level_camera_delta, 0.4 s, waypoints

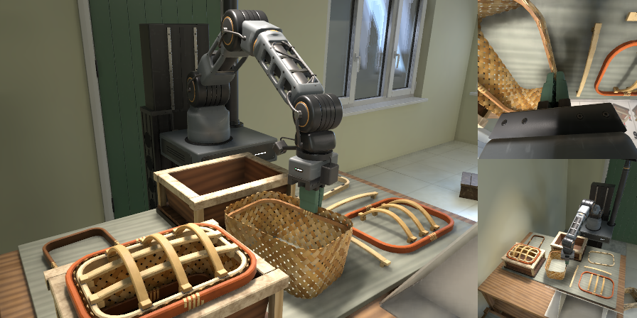R 146 339 712, 0 100 0, 70 0 72, 3. Base. Camera 455, 0 32 95, 100 0 0

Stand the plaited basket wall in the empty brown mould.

R500486500500499499497 B500500500
